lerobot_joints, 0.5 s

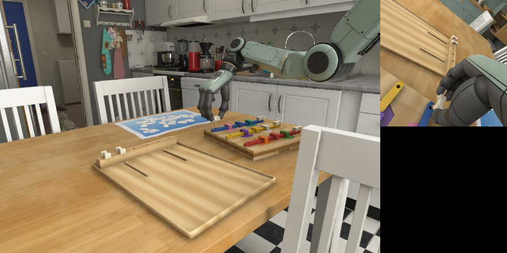R joints 37 32 70 38 -98 -81, 616 -249 95, 1 0 -100, 63 78 0, 27, tips 19 32 148, 31 78 150, 8 78 150, -13 51 68. Torso joints 655. Camera 376 633 321, 34 -90 -28, -94 -35 -2
{"j1.pos": 37.0, "j2.pos": 32.3, "j3.pos": 70.4, "j4.pos": 37.5, "j5.pos": -98.4, "j6.pos": -80.9, "grip.pos": 23, "thumb_x.pos": 19.3, "thumb_y.pos": 31.8, "thumb_z.pos": 148.3, "index_x.pos": 30.7, "index_y.pos": 78.1, "index_z.pos": 149.7, "middle_x.pos": 7.8, "middle_y.pos": 77.6, "middle_z.pos": 149.7, "ring_x.pos": -13.5, "ring_y.pos": 51.3, "ring_z.pos": 67.9, "t1.pos": 655.4}

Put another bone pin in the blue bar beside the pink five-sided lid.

{"j1.pos": 36.9, "j2.pos": 30.7, "j3.pos": 71.8, "j4.pos": 36.9, "j5.pos": -96.8, "j6.pos": -82.1, "grip.pos": 10, "thumb_x.pos": 19.6, "thumb_y.pos": 39.1, "thumb_z.pos": 146.6, "index_x.pos": 30.6, "index_y.pos": 74.9, "index_z.pos": 149.5, "middle_x.pos": 7.8, "middle_y.pos": 74.4, "middle_z.pos": 148.6, "ring_x.pos": -13.4, "ring_y.pos": 51.3, "ring_z.pos": 68.2, "t1.pos": 655.4}
